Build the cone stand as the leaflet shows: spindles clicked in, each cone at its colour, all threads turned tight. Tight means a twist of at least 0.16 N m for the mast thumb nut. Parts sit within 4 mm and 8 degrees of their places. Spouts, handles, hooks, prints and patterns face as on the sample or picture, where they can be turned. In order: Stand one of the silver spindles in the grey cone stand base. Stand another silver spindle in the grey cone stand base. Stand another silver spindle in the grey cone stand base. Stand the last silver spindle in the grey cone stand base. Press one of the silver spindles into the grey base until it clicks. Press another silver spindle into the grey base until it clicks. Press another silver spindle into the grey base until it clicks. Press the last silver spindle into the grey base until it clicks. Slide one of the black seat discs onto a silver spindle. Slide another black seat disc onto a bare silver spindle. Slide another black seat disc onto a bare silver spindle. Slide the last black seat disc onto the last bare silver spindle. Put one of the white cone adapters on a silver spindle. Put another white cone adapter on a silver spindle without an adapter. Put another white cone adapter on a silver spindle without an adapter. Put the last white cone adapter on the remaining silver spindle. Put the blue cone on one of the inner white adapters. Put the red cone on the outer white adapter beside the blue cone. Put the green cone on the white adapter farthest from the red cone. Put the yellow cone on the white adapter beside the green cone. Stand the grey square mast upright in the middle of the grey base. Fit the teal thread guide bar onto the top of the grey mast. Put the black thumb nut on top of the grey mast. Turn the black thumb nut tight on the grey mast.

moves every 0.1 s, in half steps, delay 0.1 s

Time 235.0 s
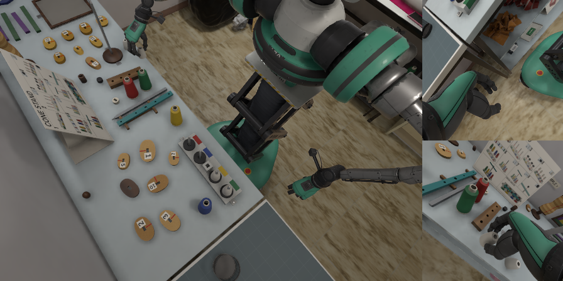C566 R432710452504600500432503427025t515525624i524565625m506566625r490540559l479539553e524653497 L611746308531594514586466538030t515476624i524431625m507431626r490460566l478461559e649616292

R566464411498500490500
R563468408497500488500r500501499l500501499
R562470406499500486500l500501499e493494504
R558470403499500486500e478494501
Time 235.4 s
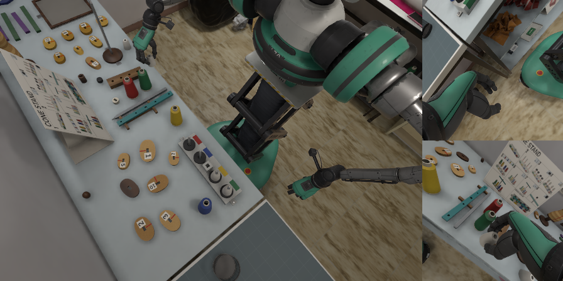C566 R446703433511599499432507427025t515525624i524565626m506565625r490541557l478541552e526652498 L611746308531594514586466538030t515476624i524431625m507431626r490460566l478461559e649616292

R555472401496502484500m500493497r499501499l500501499e468498495
R549472399496502484500
R548474397497502486500
R548476397497500488500
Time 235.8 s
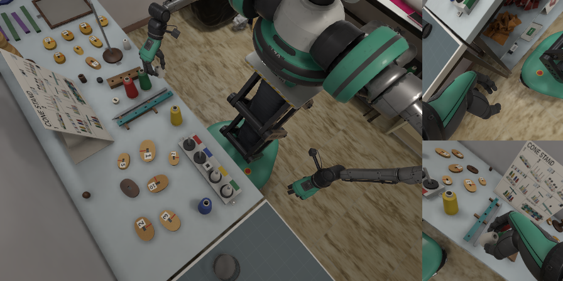C566 R457698413521598498432513427025t515525624i524565626m506565625r490542556l478542551e518652496 L611746308531594514586466538030t515476624i524431625m507431626r490460566l478461559e649616292

R548478395498500490500
R545480393498500492500
R545482393497498497500
R545484393498498500500e447532438
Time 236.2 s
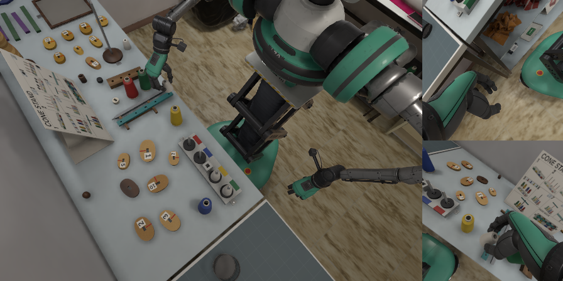C566 R467694392526596497434516427025t515525624i524565626m506565625r490542556l478542551e504653489 L611746308531594514586466538030t515476624i524431625m507431626r490460566l478461559e649616292

R549486392499496504500e460548423
R553488391498496509500
R555492393499494513500
R558494394500494516500
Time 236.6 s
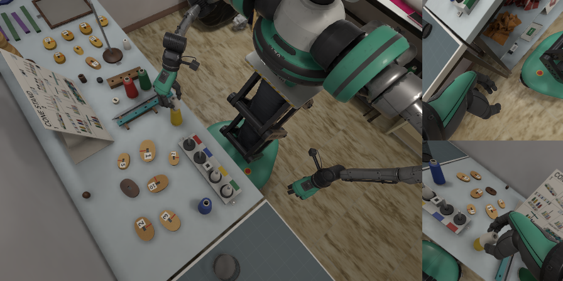C566 R477692370521598497435512425025t515525624i524565626m506565625r490542556l478542551e498664471 L611746308531594514586466538030t515476624i524431625m507431626r490460566l478461559e649616292

R560494396500492518500t500512497i499495498m500494498r500501499
R563498397501492520500t500513497i499494498m500493498
R563502397500492518500t500510498i499496499m500495498
R564506401502492518500
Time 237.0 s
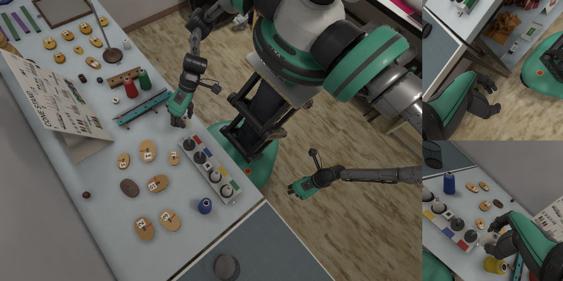C566 R489692350508600499438504422025t515524624i524565625m507566625r490543556l478542551e498672449 L611746308531594514586466538030t515476624i524431625m507431626r490460566l478461559e649616292

R559510410501494514500t500511498i499495499m500494498
R552514424500496510500t501513497i499494498m500493497
R538518444499496506500t501514497i499493498
R524518464m499492497
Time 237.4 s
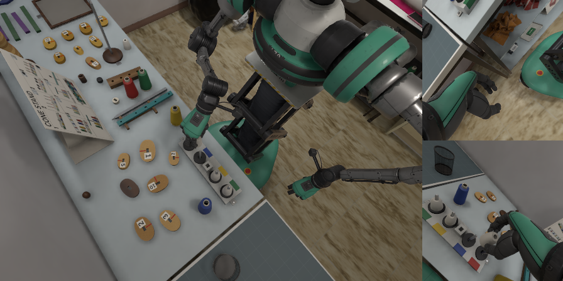C566 R500695334500600500440500420025t515524624i523564625m507565625r490543556l478542551e501676433 L611746308531594514586466538030t515476624i524431625m507431626r490460566l478461559e649616292

R512516481t501513497i500495499m499493498
R505510493
Rt501511498m500494498
Rt501510498i499496499
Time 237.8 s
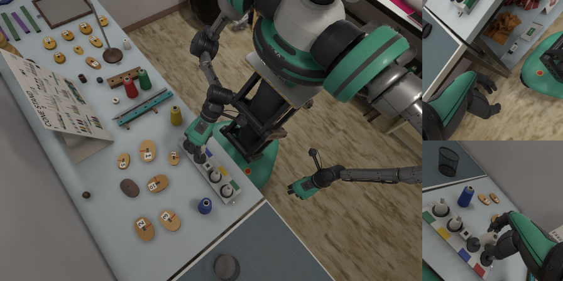C566 R501697331500600500441500419025t515524624i524564625m506565625r490543556l478542551e502676431 L611746308531594514586466538030t515476624i524431625m507431626r490460566l478461559e649616292

R500500500
hold
hold
hold
R500508500
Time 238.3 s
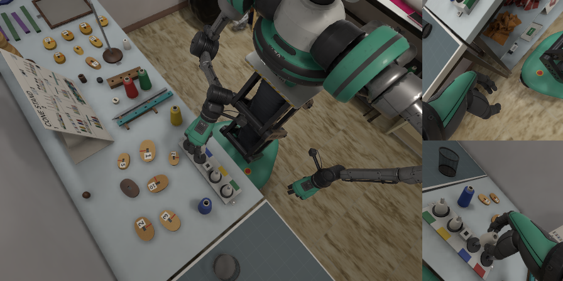C566 R501697331500600500441500419026t515524625i524565625m506565625r490543556l478542551e502676431 L611746308531594514586466538030t515476624i524431625m507431626r490460566l478461559e649616292

R500520500498500502500
R498534500
R500544500
R500558500
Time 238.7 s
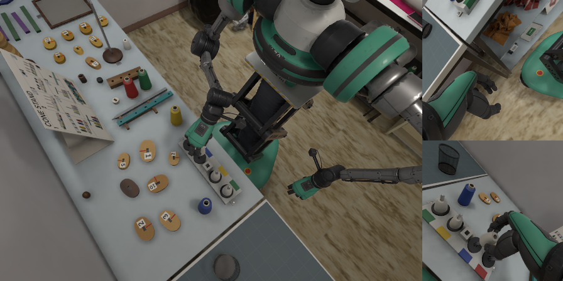C566 R501703331499600499441499419026t515524625i524565625m506565625r490543556l478542551e504677433 L611746308531594514586466538030t515476624i524431625m507431626r490460566l478461559e649616292

R500566500
R498562500
R498550500e502502508
R500536500
